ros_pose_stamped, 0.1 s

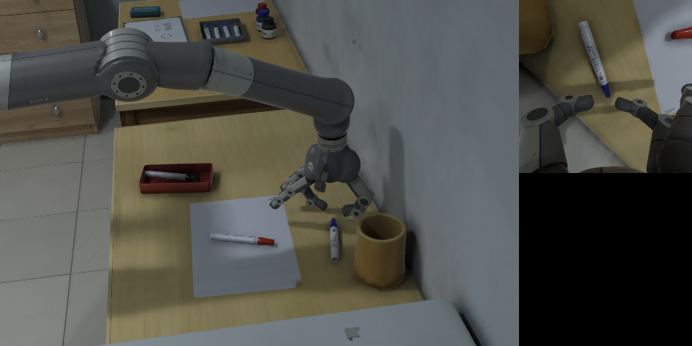R 831 62 49, 5 9 -99, -85 53 0, 33, tips 0 -31 159, 30 124 157, 0 26 160, -30 124 158. Camera 519 -1202 956, 10 84 -53, 99 -15 -4
pose: {position: {x: 0.8314, y: 0.0623, z: 0.0490}, orientation: {x: -0.484, y: 0.873, z: 0.027, w: 0.045}}
gripper: {position: 0.0331}
thumb: {thumb_x: 0.0000, thumb_y: -0.0309, thumb_z: 0.1587}
index: {index_x: 0.0303, index_y: 0.1238, index_z: 0.1574}
middle: {middle_x: 0.0000, middle_y: 0.0256, middle_z: 0.1595}
ring: {ring_x: -0.0303, ring_y: 0.1235, ring_z: 0.1577}

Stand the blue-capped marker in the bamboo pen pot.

pose: {position: {x: 0.8316, y: 0.0621, z: 0.0478}, orientation: {x: -0.483, y: 0.874, z: 0.027, w: 0.046}}
gripper: {position: 0.0329}
thumb: {thumb_x: 0.0000, thumb_y: -0.0300, thumb_z: 0.1580}
index: {index_x: 0.0303, index_y: 0.1241, index_z: 0.1570}
middle: {middle_x: 0.0000, middle_y: 0.0272, middle_z: 0.1599}
ring: {ring_x: -0.0303, ring_y: 0.1245, ring_z: 0.1574}
